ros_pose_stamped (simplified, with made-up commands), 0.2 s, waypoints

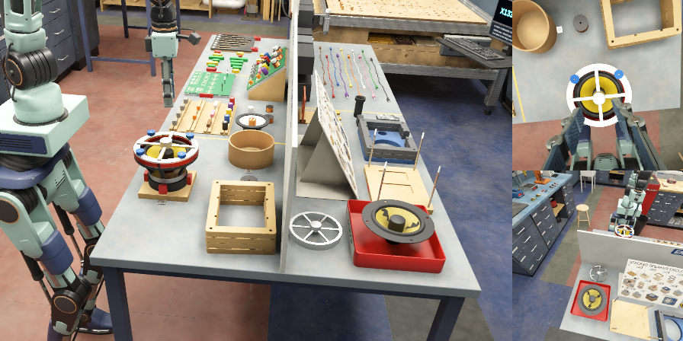R 416 6 308, 1 0 -100, 18 -98 0, 50. Base. Camera 757 -1196 831, -6 85 -53, 99 10 4
pose: {position: {x: 0.4159, y: 0.0060, z: 0.3077}, orientation: {x: -0.996, y: -0.092, z: -0.007, w: 0.001}}
gripper: {position: 0.0502}
base: {forward: 0.0000, left: 0.0000, turn_left: 0.000}

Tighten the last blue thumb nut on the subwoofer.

pose: {position: {x: 0.3590, y: -0.0802, z: 0.3104}, orientation: {x: -1.000, y: -0.025, z: -0.002, w: 0.000}}
base: {forward: 0.0000, left: 0.0004, turn_left: 0.000}
